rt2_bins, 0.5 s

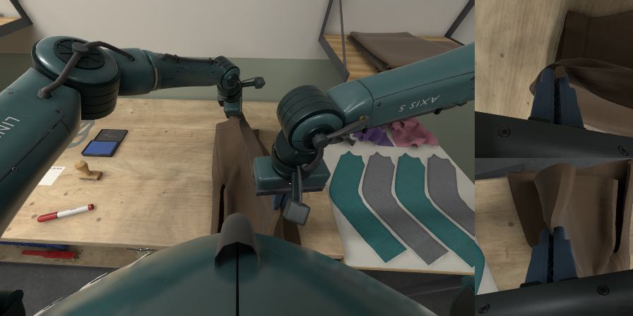R 293 -83 832, 0 0 -100, -8 100 0, 3. L 669 -6 774, 42 -18 -89, -90 2 -43, 3. Base. Head 0 49. Camera 107 0 1184, 65 0 -76, 0 -100 0

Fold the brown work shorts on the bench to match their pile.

0 128 116 115 128 129 131 255 128 120 119 125 126 128 255 128 128 128 128 128
